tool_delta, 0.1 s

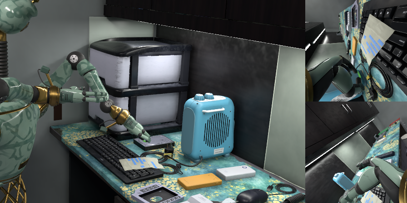R -178 328 1344, 60 4 80, 79 8 -60, 81, tips 13 -10 103, 18 89 104, 3 90 105. L 6 552 1521, 55 71 44, -65 3 76, 7, tips 14 -25 90, 15 -52 92, 5 -37 57. Camera 630, 1 25 97, 100 -5 0

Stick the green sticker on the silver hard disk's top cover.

R500500500500500500500 L483517513490500489498t500499499i500502499m500500499
